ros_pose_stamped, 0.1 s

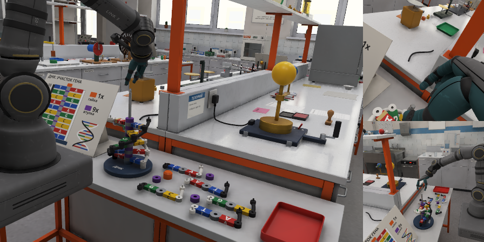R 469 35 319, -8 42 -91, 98 19 0, 24, tips 12 14 105, 12 64 105, 5 37 62. Base. Camera -341 -646 487, 83 49 -27, 52 -85 7
pose: {position: {x: 0.4689, y: 0.0349, z: 0.3191}, orientation: {x: -0.620, y: -0.755, z: -0.139, w: 0.166}}
gripper: {position: 0.0240}
thumb: {thumb_x: 0.0125, thumb_y: 0.0139, thumb_z: 0.1047}
index: {index_x: 0.0125, index_y: 0.0643, index_z: 0.1054}
middle: {middle_x: 0.0053, middle_y: 0.0366, middle_z: 0.0622}
base: {forward: 0.0000, left: 0.0000, turn_left: 0.000}

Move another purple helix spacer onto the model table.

pose: {position: {x: 0.4691, y: 0.0349, z: 0.3000}, orientation: {x: -0.620, y: -0.755, z: -0.139, w: 0.166}}
thumb: {thumb_x: 0.0124, thumb_y: 0.0140, thumb_z: 0.1047}
index: {index_x: 0.0125, index_y: 0.0640, index_z: 0.1054}
middle: {middle_x: 0.0053, middle_y: 0.0366, middle_z: 0.0619}
